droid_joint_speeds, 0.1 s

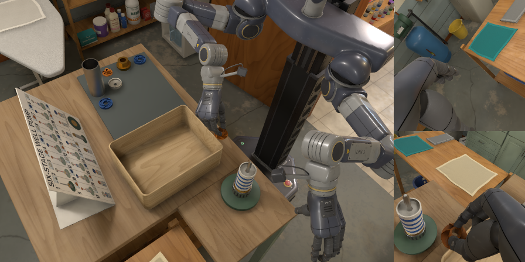R joints 33 104 -81 105 86 -56 68, 454 44 250, -15 40 -91, 94 34 -1, 5, tips 15 33 124, 16 60 125, 6 45 63, -10 42 56, -22 42 51. L joints 52 100 -61 69 51 -109 63, 556 438 331, -1 0 -100, -50 -87 0, 96, tips 15 12 123, 21 -106 124, 4 -106 125, -13 -107 122, -28 -104 102. Torso joints 581. Base. Camera 965 438 1126, -42 -41 -81, -74 67 5

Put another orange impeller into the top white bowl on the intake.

[-0.90, 0.06, -0.15, -0.59, -0.12, -0.05, 0.16, 1.00, 0.000, 0.000, 0.000, 0.000, 0.000, 0.000, 0.000, 0.000, 0.000, 0.000, 0.000, 0.000, 0.000, 0.000, 0.000, 0.00, 0.01, 0.00, -0.01, 0.00, 0.00, 0.00, 0.00, 0.000, 0.000, 0.000, 0.000, 0.000, 0.000, 0.000, 0.000, 0.000, 0.000, 0.000, 0.000, 0.000, 0.000, 0.000, -0.003, 0.000, 0.000, 0.00]
